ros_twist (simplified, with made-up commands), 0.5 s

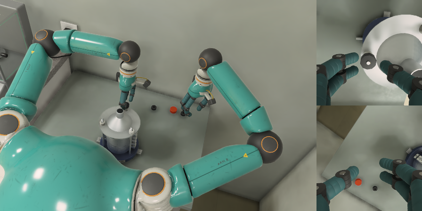R 456 -246 263, 0 0 -100, -73 69 0, 31, tips 0 -25 145, 12 23 146, -12 24 147. L 412 10 218, -4 0 -100, -99 -12 4, 32, tips 0 25 146, 12 -24 146, -12 -24 147. Base. Camera -238 -270 999, 65 15 -74, 35 -93 12

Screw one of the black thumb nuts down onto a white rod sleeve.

right_twist: {linear: {x: 0.000, y: 0.000, z: 0.000}, angular: {x: 0.00, y: 0.00, z: 0.00}}
right_gripper: {position: 0.031}
right_thumb: {thumb_x: 0.000, thumb_y: 0.000, thumb_z: 0.000}
right_index: {index_x: 0.000, index_y: 0.000, index_z: 0.000}
right_middle: {middle_x: 0.000, middle_y: 0.000, middle_z: 0.000}
left_twist: {linear: {x: 0.003, y: -0.003, z: 0.000}, angular: {x: 0.08, y: 0.00, z: 2.05}}
left_gripper: {position: 0.032}
left_thumb: {thumb_x: 0.000, thumb_y: 0.000, thumb_z: 0.000}
left_index: {index_x: 0.000, index_y: 0.000, index_z: 0.000}
left_middle: {middle_x: 0.000, middle_y: 0.000, middle_z: 0.000}
cmd_vel: {linear: {x: 0.000, y: 0.000}, angular: {z: 0.000}}
